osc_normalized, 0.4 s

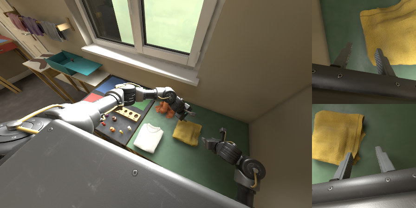R 447 -199 118, 53 16 -83, 33 -94 3, 50. L 557 -48 122, 25 -49 -83, -78 40 -47, 51. Base. Head 22 53. Camera 119 28 787, 56 23 -80, 37 -93 0

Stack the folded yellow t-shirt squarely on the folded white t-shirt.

[0.056, -0.048, 0.009, -0.160, -0.081, 0.294, 0.09, -0.008, 0.202, 0.024, -0.060, 0.118, 0.262, 0.08, 0.000, 0.000, 0.000, 0.000, 0.000]
